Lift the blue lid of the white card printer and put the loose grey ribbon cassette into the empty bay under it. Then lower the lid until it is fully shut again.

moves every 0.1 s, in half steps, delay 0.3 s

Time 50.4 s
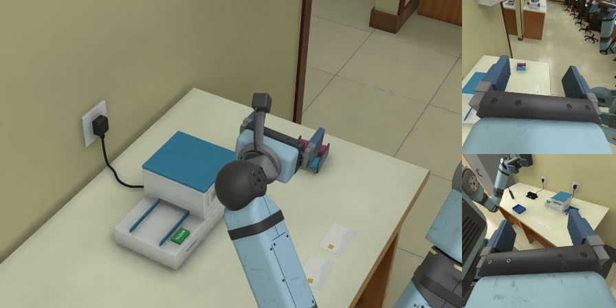C539 R658685571404507474473496596094e762760563 L529691505546507589588507454094e550760409

hold
R500494500 L500494500
R500482500e500482500 L500482500e500482500
R500464500e500464500 L500466500e502464500
R500452500e498454502 L500452500e498454500
R500448500e497452506 L500448500e492452501
R500452500e498454504 L500452500e496456500
R500458500e502458500 L500460500e500458500
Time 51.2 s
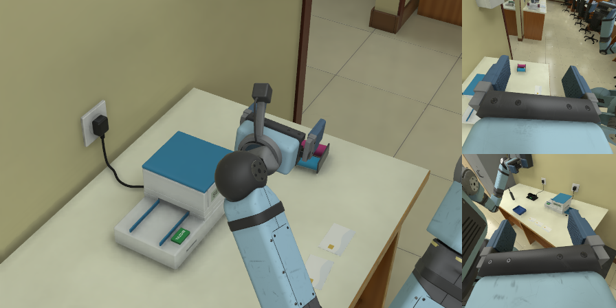C539 R658679571404507473473496596094e762756563 L529685505546507589588507454094e550756409

R500468500e503464494 L500466500e506464499
R500480500e505476489 L500480500e510472499
hold
R500500500
hold
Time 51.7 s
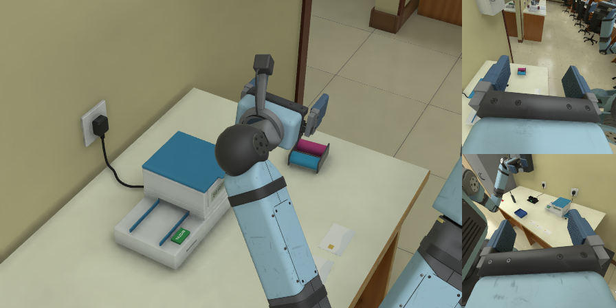C539 R658668571404507473473496596094e762743564 L529674505546507589588507454094e549744409

hold
hold
L494520517494492499460
L488544538486484498460
L484560554480478498460
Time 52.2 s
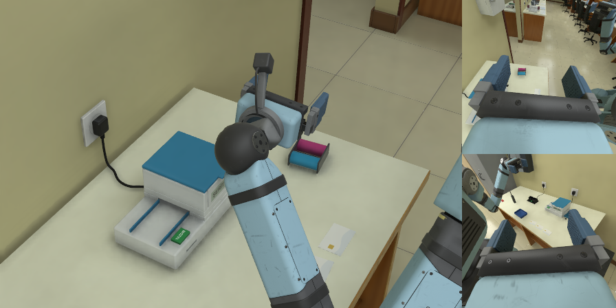C539 R658668571404507474473496596094e762742563 L529674505546507589588507454094e550742409

L481570560477474496460
L481574562477474496460
L481574560475474497463
L480576559475472497500
L480578559475472497500
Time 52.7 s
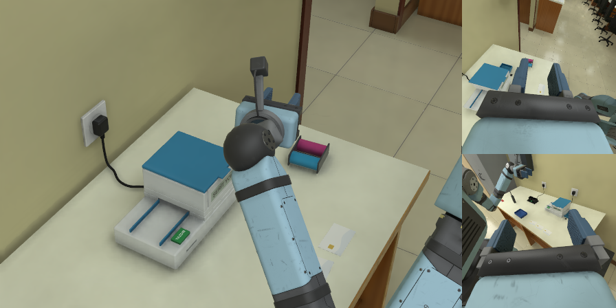C539 R658668571404507474473496596094e762742563 L525688518530520593595499470027e550740405

L482578554475472497500e471486511
L483576550476472499500
L484570542480476498500e494522537
L488560534484480498500e541578576
L489558529484480498500e572610607
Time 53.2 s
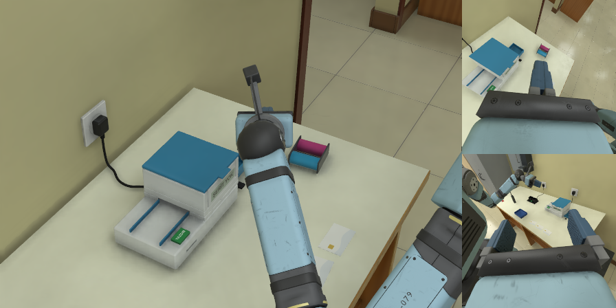C539 R658668571404507474473496596094e762742563 L520709534507541591600491496000e543734405

L488568536480478498500e584606620
L486580540475476497500e586586621
L488586540475474497500e585566611
L490588535475472497500e579550598
L489588531475472497500e576540588
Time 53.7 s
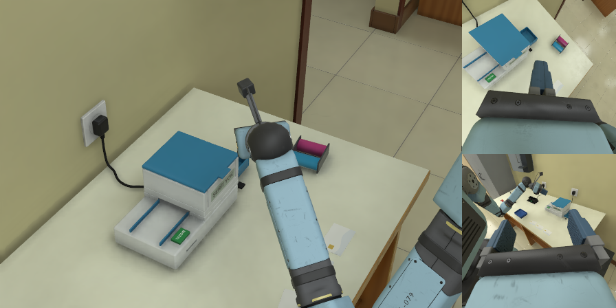C539 R658668571404507474473496596094e762742563 L517728544491557582598491518000e555753426

L489588527475472497500e573530580
L489592525475472497500e573522576
L490590521477474496500e570514573
L492576517480478498500e559508562
L493558513484482500500e544504550
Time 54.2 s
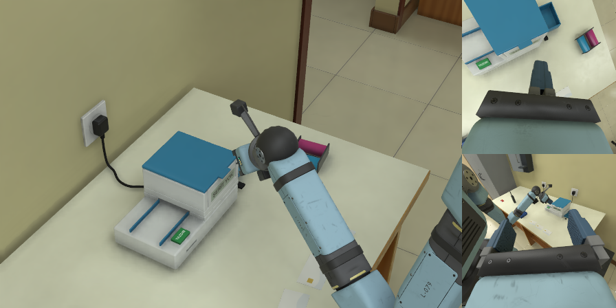C539 R658668571404507474473496596094e762742563 L514752553474574562590494544000e577767453

L494532505e525502527
L498512500498496500500e509500507
hold
hold
L490520503e514500515
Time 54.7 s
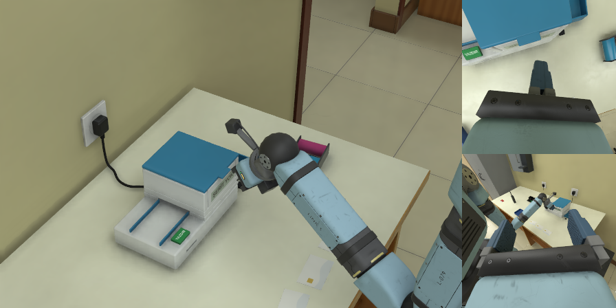C539 R658668571404507474473496596094e762742563 L512768557467582547582500557000e591769468

L481538508e526498533
L479536512e525496544
L477524515e519494546
L477508513e507494544
L479494510e500492538
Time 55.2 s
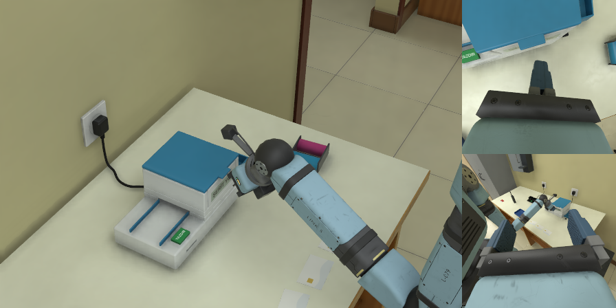C539 R658668571404507474473496596094e762742563 L509774558467582547582500557000e595769474

L487480507e507490542
L494468503e517488546
L498458502e518486552
L492450505e513482559
L485440510e499478564
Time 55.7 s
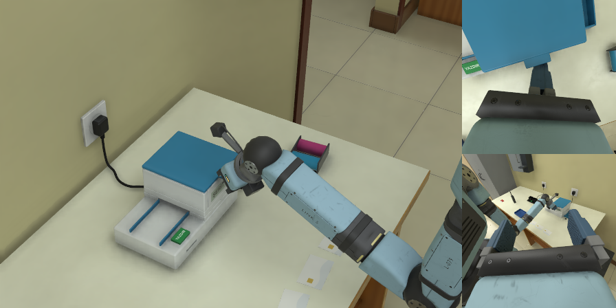C539 R658668571404507474473496596094e762742563 L505772561467582547582500557000e597767483

L475430515
L460424522e461468569
L449424530e455458581
L443426534
L438432537
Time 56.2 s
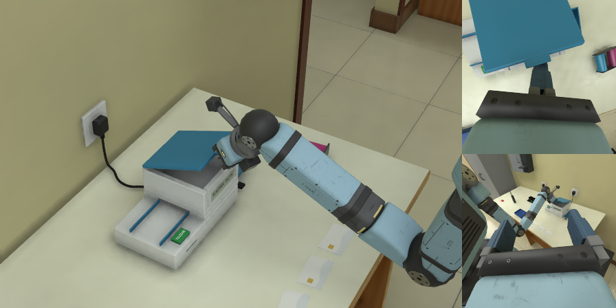C539 R658668571404507474473496596094e762742563 L501756563467582547582500558000e598762498

L430444540
L426454542
L430462540
L439474533
L449484528e451470511
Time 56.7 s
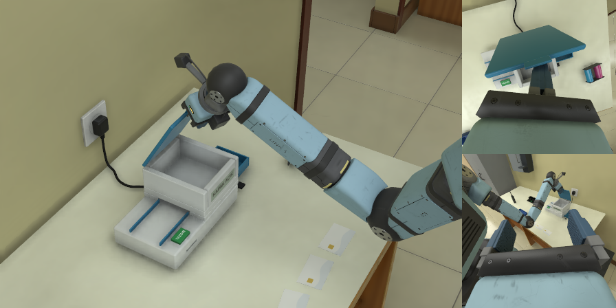C539 R658668571404507474473496596094e762742563 L485737572467582547582500557000e582751515

L458492523
L475496513
hold
hold
hold
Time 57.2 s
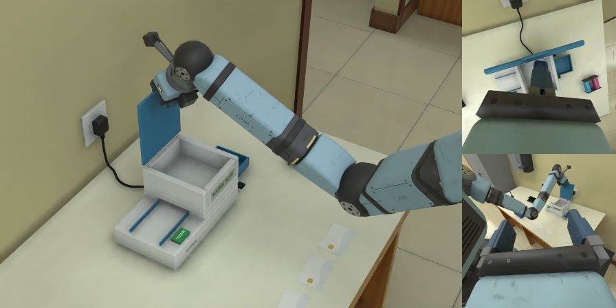C539 R658668571404507474473496596094e762742563 L470732581467582547582500557000e567741522

L527508511498508500540
L555518524496516500540
L578524534494522499540
L591524536492528499540e544522495
L597528540492530499540e545524491
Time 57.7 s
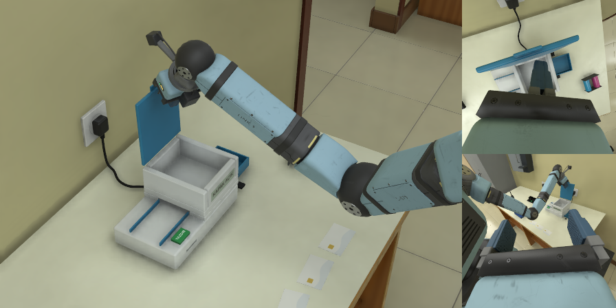C539 R658668571404507474473496596094e762742563 L474733582469582548584500554000e568741522

L597528540494530499540e547520493
L599528539492530499531e548516495
L599528539492530499500e546514495
L597532540492530499500e544512495
L595534538494530499500e542512495
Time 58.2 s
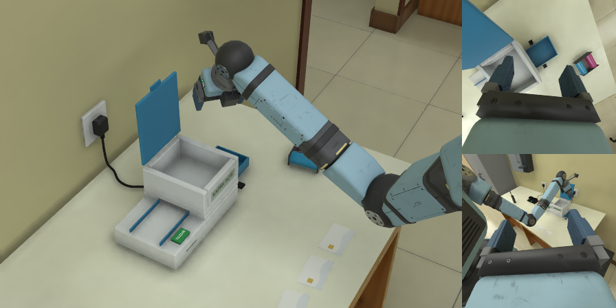C539 R658668571404507473473496596094e762742563 L499741592482586548595503530092e580746520

L593542536494530497500e537512492
L588550535492532497500
L580556529492530499500
L569562523494528499500
L559566520494528499500
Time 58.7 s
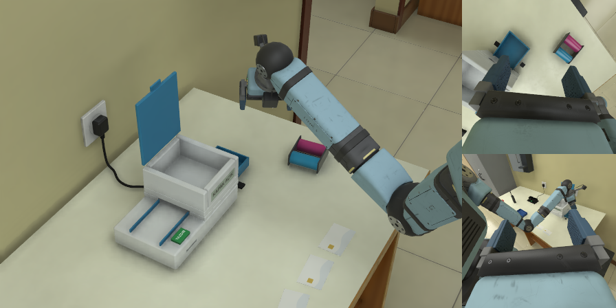C539 R658668571404507473473496596094e762742563 L526750603496589545600503502094e592750519

L552568516494526499500
L546572513494526499500
L540574512494524499500
L533566508494520499500e494508487
L525554505496516498500
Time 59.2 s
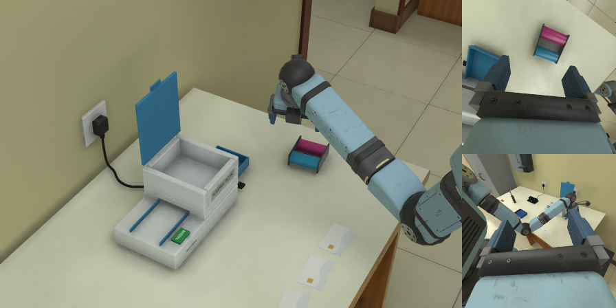C539 R658668571404507474473496596094e762742563 L543769608508592538597502475094e598753515

L512530501498510500500
L504508500
hold
hold
L503524512
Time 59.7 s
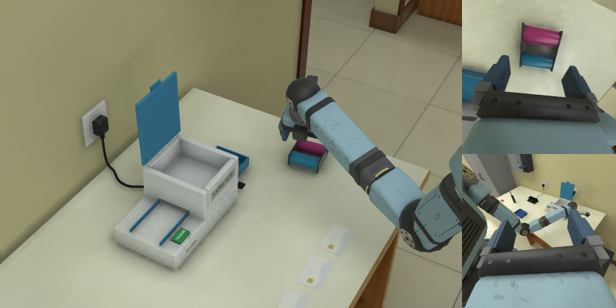C539 R658668571404507474473496596094e762742563 L550782610514594532592500460094e598755512

L506550521502498500500
L508554521
L508548519
L508544515
L506540513
L503524508
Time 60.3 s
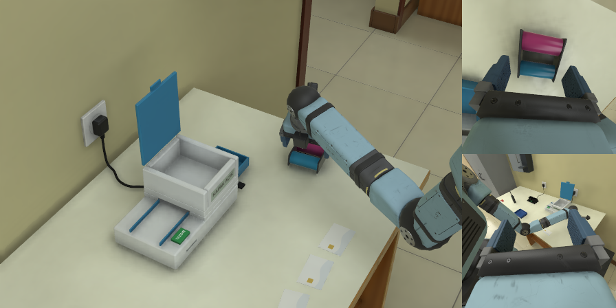C539 R658668571404507474473496596094e762742563 L551790614514593533592500461094e598754513

hold
hold
hold
L500500500500500500460
L500500502500500500460
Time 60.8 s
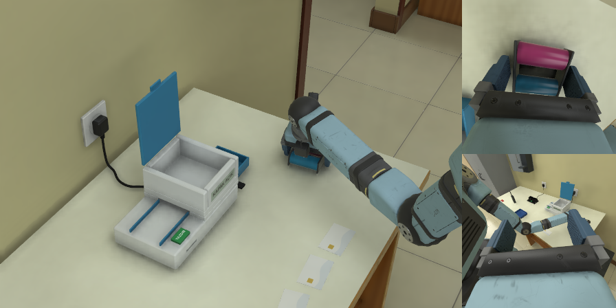C539 R658668571404507474473496596094e762742563 L553799616514593533592500461094e597753515

L500500502500500500460
L500500500500500500460
L500500498500500500490
L500500500500500500490
L500500500500500500490
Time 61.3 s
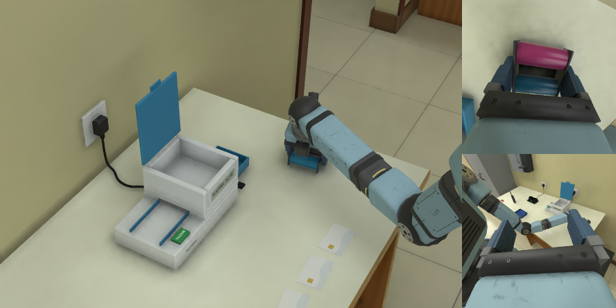C539 R658668571404507474473496596094e762742563 L553798617514593533592500461078e597753515

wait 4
L498470500
L494440497500502500500
L483416490500504500500
L472404483
L463398478500504500500e477494507
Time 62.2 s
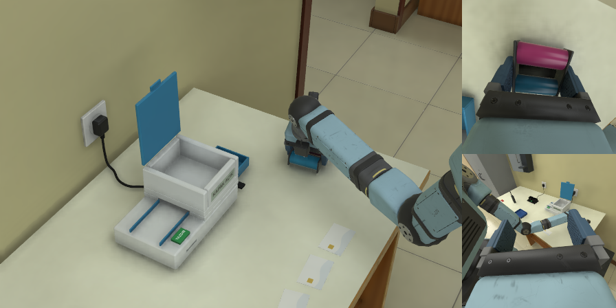C539 R658668571404507474473496596094e762742563 L552796616514593533592500461078e597753515

L459402474e469492507
L450410469498504498500
L438422463498504498500
L422442452500504500500
L411464445500504500500
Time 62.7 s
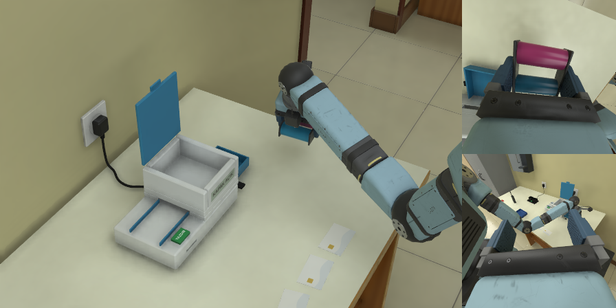C539 R658668571404507473473496596094e762742563 L545771612514593533591501458078e593752516

L407484444500504500500
L405494442500504500500
L407500442e435498473
L407500442500502500500
L405500440500504500500
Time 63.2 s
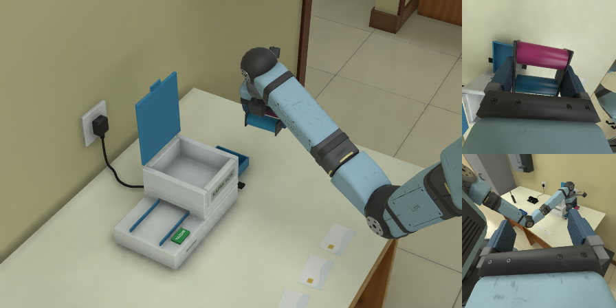C539 R658668571404507474473496596094e762742563 L523757599516593532589500455078e580750516

L407500442500504500500
L409500444
L416502447500502500500
L440518462
L468534481500502502500
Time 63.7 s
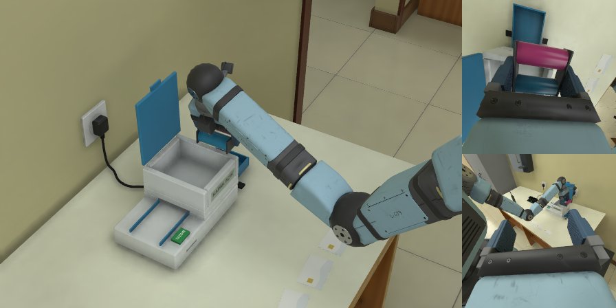C539 R658668571404507474473496596094e762742563 L497757583518593532587500452078e562748509

L489526493
hold
hold
L502500500
hold
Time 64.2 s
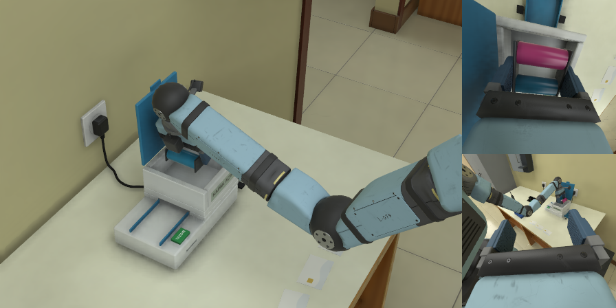C539 R658668571404507474473496596094e762742563 L483762574518593531587500450078e554746504

L500500500
L500512500
L500532500
L500548500
L500554498
